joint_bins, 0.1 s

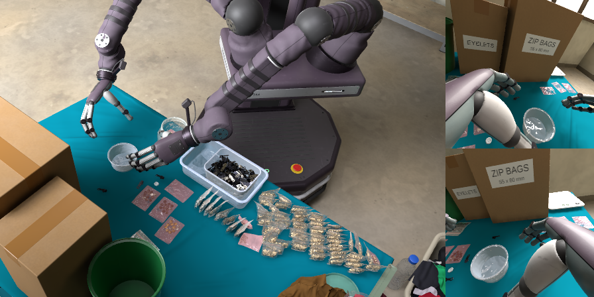R joints -28 -66 -103 114 -7 15 -35, 175 -618 88, 61 34 -71, 50 -87 1, 114, tips 15 -24 137, 21 109 141, 4 109 141, -13 110 136, -28 107 120. L joints -52 82 11 84 -40 -21 65, 311 -514 139, -55 -54 -64, -70 71 0, 114, tips 15 24 137, 21 -109 141, 4 -109 140, -13 -110 136, -28 -111 118. Torso joints 269. Camera 1230 -525 1210, -63 17 -76, 16 98 9

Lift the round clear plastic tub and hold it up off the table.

128 130 129 125 126 134 128 255 128 128 128 128 128 128 128 128 128 128 128 128 128 128 128 125 134 128 119 127 130 131 255 128 128 128 128 128 128 128 128 128 128 128 128 128 128 128 128
